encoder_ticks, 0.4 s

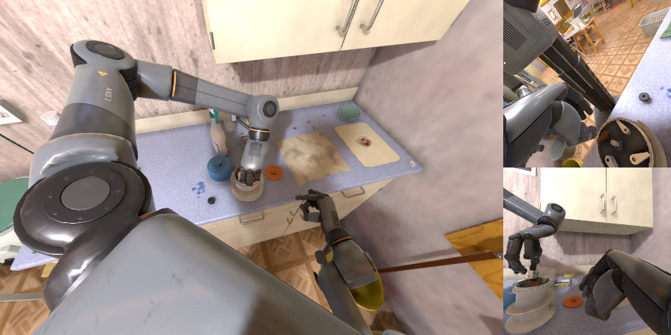R joints -18 33 -44 123 -16 -3 65, 403 18 139, 26 79 -55, 82 12 57, 0, tips 24 44 80, 23 47 124, 6 44 75, -13 40 67. L joints 79 74 -98 103 -55 85 51, 381 200 170, -1 0 -100, 95 30 0, 22, tips 17 -27 123, 25 -66 125, 6 -66 125, -13 -40 66. Torso joints 781. Base. Head 30 54. Camera 113 36 647, 51 29 -81, 50 -87 0
1847,2429,1550,3446,1869,2017,2785,0,24,44,80,23,47,124,6,44,75,-13,40,67,2945,2893,935,3216,1419,3010,2624,22,17,-27,123,25,-66,125,6,-66,125,-13,-40,66,781,0,0,2048,2389,2662

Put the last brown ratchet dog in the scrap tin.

1846,2429,1550,3447,1869,2018,2784,0,24,44,80,24,48,124,6,43,75,-13,40,67,2920,2858,928,3155,1409,3002,2589,22,17,-28,124,25,-66,125,6,-66,125,-13,-40,66,781,0,0,2048,2389,2662
